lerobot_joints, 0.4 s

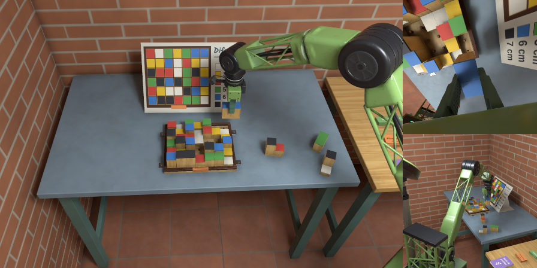R joints -8 38 86 0 57 -45, 917 120 132, 0 0 -100, 79 -61 0, 34. Torso joints 541. Base. Camera 221 805 1074, 52 -41 -75, -61 -80 1
{"j1.pos": -8.0, "j2.pos": 37.5, "j3.pos": 86.1, "j4.pos": 0.0, "j5.pos": 56.5, "j6.pos": -44.5, "grip.pos": 33, "t1.pos": 540.9, "forward.pos": 0.0, "left.pos": 0.0, "turn_left.pos": 0.0}

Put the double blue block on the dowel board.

{"j1.pos": -9.7, "j2.pos": 40.4, "j3.pos": 83.2, "j4.pos": 0.1, "j5.pos": 56.3, "j6.pos": -45.6, "grip.pos": 0, "t1.pos": 541.0, "forward.pos": 0.1, "left.pos": 0.1, "turn_left.pos": 0.0}
